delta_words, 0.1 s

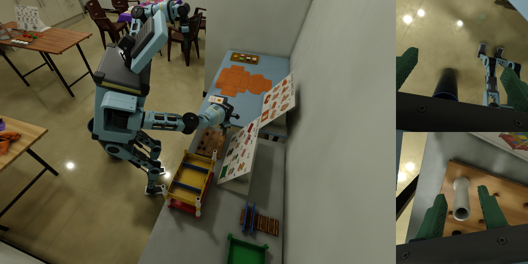R 181 1006 897, -1 100 0, 28 0 -96, 42. L -90 587 1372, 0 100 0, 12 0 -99, 110. Base. Camera 1070, 0 75 66, 100 0 0

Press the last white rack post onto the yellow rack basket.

R right 0 tipaway 0 L right 0
